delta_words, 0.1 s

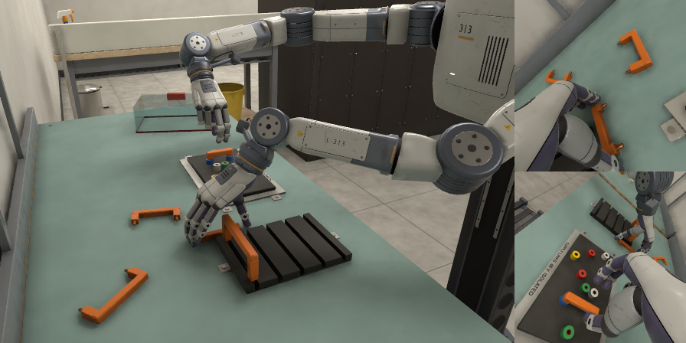R -102 376 975, 2 100 -4, 39 -5 -92, 44, tips 15 17 124, 24 77 125, 6 76 125, -10 41 63, -22 40 58. L -78 453 668, -1 100 -1, 91 1 40, 96, tips 15 11 123, 21 -102 125, 4 -105 125, -13 -105 122, -28 -103 103. Base. Camera 470, 0 44 90, 100 1 0

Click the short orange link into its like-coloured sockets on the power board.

R right 0t500500500i500500500m500500500r500500501l500500500 L right 0 close 10t500492501i500510500m500511500r500511500l501506503
